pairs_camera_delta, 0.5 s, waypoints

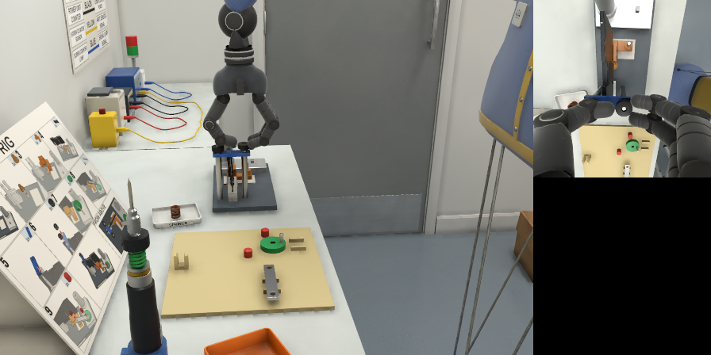R -52 -68 1187, 2 93 37, 100 -4 4, 22, tips 0 -23 158, 15 22 160, -15 21 160. Camera 520, -1 -93 -38

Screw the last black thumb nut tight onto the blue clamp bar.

position x=+1 y=+0 z=-2 rotation rx=-1.2 ry=-51.2 rz=-20.0 grip=+1 thumb thumb_x=+0 thumb_y=-1 thumb_z=+1 index index_x=+0 index_y=-1 index_z=+0 middle middle_x=+0 middle_y=+0 middle_z=+0
